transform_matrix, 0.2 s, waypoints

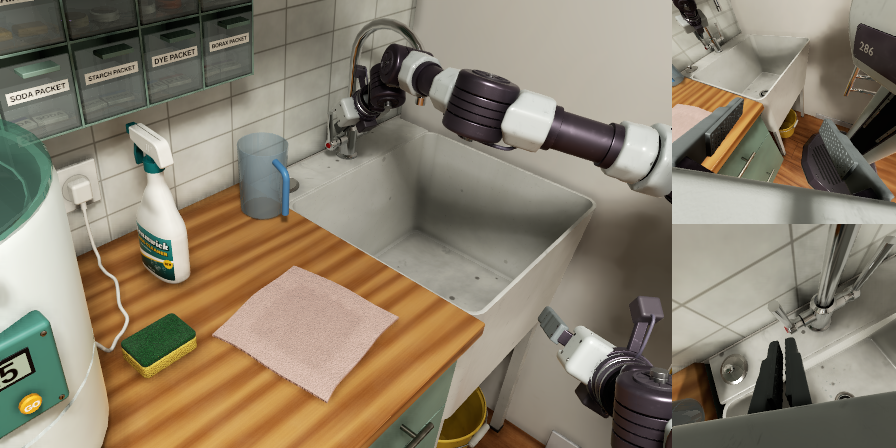R 595 -684 424, 33 -60 -73, -88 -48 0, 6. L 330 45 502, -21 -86 -46, -85 39 -35, 104. Camera 715 572 1048, -8 -81 -58, -100 6 7
right matrix: 0.345 -0.879 0.330 0.595 -0.640 -0.477 -0.602 -0.684 0.687 -0.004 -0.727 0.424; gripper: 0.006
left matrix: -0.484 -0.850 -0.207 0.330 -0.316 0.391 -0.864 0.045 0.816 -0.353 -0.458 0.502; gripper: 0.104

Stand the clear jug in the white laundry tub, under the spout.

right matrix: 0.389 -0.843 0.370 0.601 -0.623 -0.537 -0.568 -0.661 0.678 -0.010 -0.735 0.427; gripper: 0.046
left matrix: -0.485 -0.850 -0.207 0.330 -0.316 0.391 -0.865 0.045 0.816 -0.354 -0.458 0.502
